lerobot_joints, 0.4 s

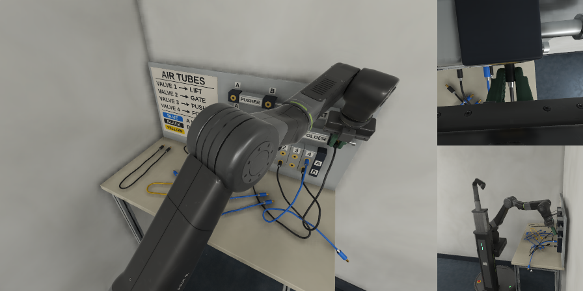R joints 112 50 29 9 79 -22, -251 -683 1058, 0 -40 -92, -100 0 0, 13. Torso joints 361. Base. Head -63 37. Camera -133 -81 1416, 36 -71 -60, -89 -45 0
{"j1.pos": 112.0, "j2.pos": 50.1, "j3.pos": 29.1, "j4.pos": 8.6, "j5.pos": 78.6, "j6.pos": -21.8, "grip.pos": 12, "t1.pos": 361.3, "forward.pos": 0.0, "left.pos": 0.0, "turn_left.pos": 0.0, "pan.pos": -63.1, "tilt.pos": 37.1}

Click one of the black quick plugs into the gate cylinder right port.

{"j1.pos": 112.1, "j2.pos": 50.0, "j3.pos": 29.1, "j4.pos": 8.5, "j5.pos": 79.1, "j6.pos": -21.8, "grip.pos": 30, "t1.pos": 361.3, "forward.pos": 0.0, "left.pos": 0.3, "turn_left.pos": 0.0, "pan.pos": -62.9, "tilt.pos": 37.1}
